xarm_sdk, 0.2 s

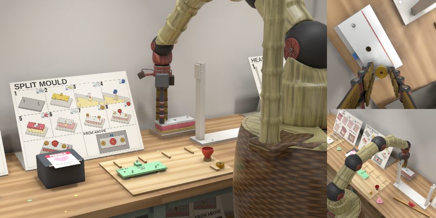R 780 -62 74, 0 2 -100, -83 56 1, 35. Camera -741 958 604, 80 -54 -26, -56 -83 -1
arm.set_servo_cartesian([780.4, -62.3, 73.9, 179.3, 1.1, -124.0])
arm.set_gripper_position(223)

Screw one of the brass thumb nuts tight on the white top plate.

arm.set_servo_cartesian([779.5, -63.7, 74.1, 179.3, 1.0, -98.0])
